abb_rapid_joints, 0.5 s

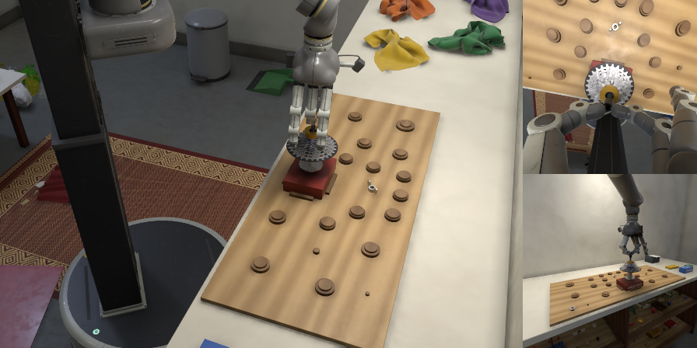R joints -24 79 -78 120 60 88 -2, 434 -262 206, 0 -1 -100, -47 -88 0, 8, tips 0 -19 158, 30 103 173, 0 12 161, -30 102 172. Torso joints 913. Base. Camera 23 -1267 924, 21 74 -64, 96 -28 -1
MoveAbsJ [-24.2,78.6,-77.9,120.3,60.4,87.5,-2.0], vmax, fine, tool0;
g_MoveTo 7.7;
Set_thumb [0.0,-19.4,158.2];
Set_index [30.3,103.4,172.5];
Set_middle [0.0,11.6,160.8];
Set_ring [-30.3,102.0,172.5];
Set_torso [913.3];
Set_base [0.0,0.0,0.0];

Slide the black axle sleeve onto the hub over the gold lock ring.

MoveAbsJ [-23.9,79.0,-77.3,120.1,61.1,87.2,-2.4], vmax, fine, tool0;
g_MoveTo 0.0;
Set_thumb [0.0,-17.3,157.1];
Set_index [30.3,115.9,164.2];
Set_middle [0.0,9.1,159.8];
Set_ring [-30.3,115.7,163.7];
